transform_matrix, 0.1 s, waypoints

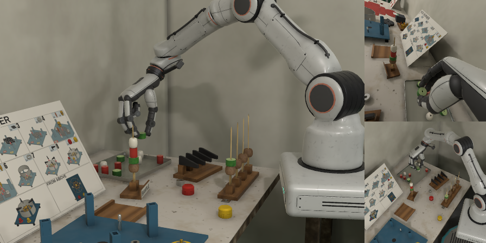R 625 -292 141, -11 18 -98, 82 57 1, 21, tips 21 43 176, 34 86 178, 9 85 177, -14 58 87, -31 57 78. Base. Camera 278 1291 522, 13 -97 -21, -99 -13 0
matrix: -0.562 0.820 -0.111 0.625 0.800 0.572 0.179 -0.292 0.210 0.012 -0.978 0.141; gripper: 0.021; thumb: 0.021 0.043 0.176; index: 0.034 0.086 0.178; middle: 0.009 0.085 0.177; ring: -0.014 0.058 0.087; little: -0.031 0.057 0.078
base: 0.000 0.000 0.000

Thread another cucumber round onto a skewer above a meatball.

matrix: -0.640 0.755 -0.145 0.580 0.734 0.656 0.175 -0.274 0.227 0.005 -0.974 0.167; gripper: 0.007; thumb: 0.022 0.047 0.175; index: 0.033 0.084 0.178; middle: 0.009 0.083 0.177; ring: -0.015 0.058 0.086; little: -0.030 0.057 0.079
base: 0.001 0.000 0.000
